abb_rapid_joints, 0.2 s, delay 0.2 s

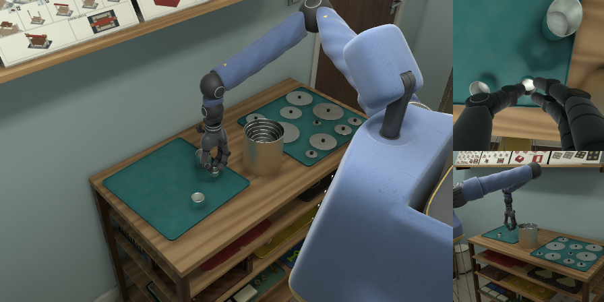R joints 106 36 -121 111 -65 4 -100, 709 -190 942, 0 0 -100, -12 -99 0, 11, tips 0 -17 176, 15 17 178, -15 16 178. Torso joints 765. Base. Camera -160 812 2081, 49 -61 -63, -78 -62 -1
MoveAbsJ [105.6,35.7,-121.2,110.7,-65.3,4.1,-100.4], vmax, fine, tool0;
g_MoveTo 10.6;
Set_thumb [0.0,-16.8,176.2];
Set_index [15.2,17.0,178.1];
Set_middle [-15.2,15.6,178.3];
Set_torso [764.6];
Set_base [0.0,0.0,0.0];

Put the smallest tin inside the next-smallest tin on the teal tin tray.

MoveAbsJ [104.7,29.1,-116.4,111.7,-67.3,5.1,-78.1], vmax, fine, tool0;
g_MoveTo 0.0;
Set_thumb [0.0,12.7,160.7];
Set_index [15.2,-7.0,167.0];
Set_middle [-15.2,-8.9,166.8];
